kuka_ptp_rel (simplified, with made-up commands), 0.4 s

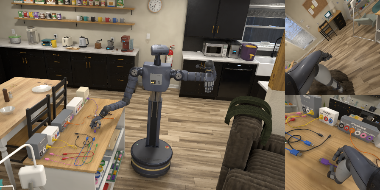R joints 12 13 24 85 -16 -65 68, 532 -528 14, 36 5 -93, 14 -99 0, 8, tips 17 31 106, 18 63 108, 7 43 74, -10 41 66, -21 40 59. L joints 8 89 34 111 91 -95 20, 410 452 472, 0 0 -100, -100 0 0, 96, tips 15 12 123, 21 -106 124, 4 -106 125, -13 -107 122, -28 -104 102. Torso joints 801. Base. Camera 2229 90 1198, -90 -10 -42, -12 99 4

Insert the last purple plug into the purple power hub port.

R: PTP_REL {A1 0.76, A2 -0.21, A3 -0.31, A4 -3.52, A5 -0.98, A6 2.75, A7 1.17}
L: PTP_REL {A1 0.03, A2 -0.02, A3 0.03, A4 0.04, A5 0.00, A6 -0.05, A7 0.02}
